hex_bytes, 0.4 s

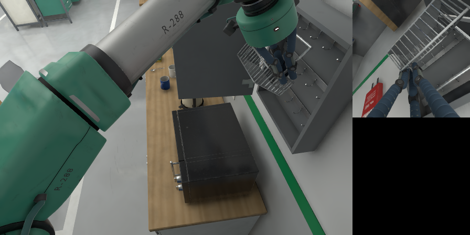R 240 331 418, 49 87 2, -7 1 100, 11. Camera 2034, -7 74 67, 100 9 0

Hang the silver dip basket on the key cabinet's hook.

6AD8138A2808835817FFF
